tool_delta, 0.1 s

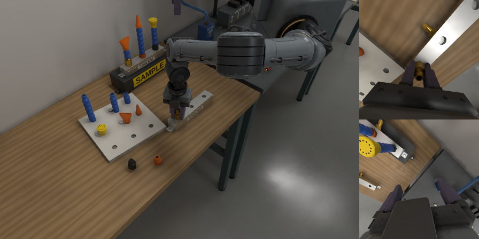R -20 547 1165, 0 100 0, -11 0 99, 94. L -13 755 706, 0 100 0, 97 0 -24, 26. Base. Camera 804, -1 74 67, 100 1 0

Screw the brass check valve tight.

R500500500 L500501500500500500518 B500500500
